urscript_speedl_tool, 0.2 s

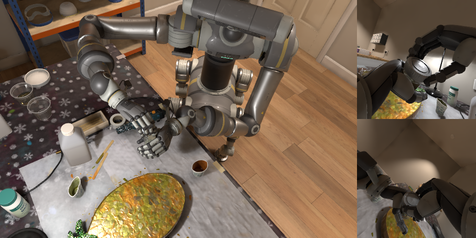R -49 712 494, 41 82 -40, 66 -57 -48, 35, tips 27 16 104, 15 66 105, 2 60 103, -11 58 102, -23 60 92. L -69 753 461, -90 28 -34, -16 50 85, 40, tips 13 -11 104, 18 -65 105, 4 -62 105, -10 -60 102, -23 -64 92. Camera 911, 5 79 61, 100 -7 0

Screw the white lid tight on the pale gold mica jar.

speedl(in_tool([0.000, 0.000, 0.000, 0.00, 0.00, 0.00]), a=5) # right
rq_move(191) # right
set_thumb([-0.020, -0.003, 0.004]) # right
set_index([0.000, 0.000, 0.000]) # right
set_middle([0.000, 0.000, 0.000]) # right
set_ring([0.000, 0.000, 0.000]) # right
set_little([0.000, 0.000, 0.000]) # right
speedl(in_tool([0.000, 0.000, 0.000, 0.00, 0.00, 0.00]), a=5) # left
rq_move(53) # left
set_thumb([0.000, 0.050, -0.006]) # left
set_index([0.001, -0.030, 0.001]) # left
set_middle([0.000, -0.033, -0.002]) # left
set_ring([0.000, -0.030, -0.001]) # left
set_little([0.000, -0.041, -0.004]) # left
